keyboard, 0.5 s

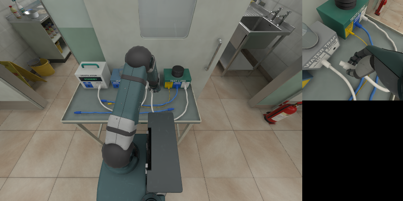R 4 766 660, -52 79 31, 85 51 12, 15, tips 14 33 124, 25 62 126, 7 64 125. Base. Head -90 54. Camera 885, 0 81 58, 100 0 0

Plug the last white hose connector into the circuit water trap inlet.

> d26 f60 w39 k1 e5 j2 x15
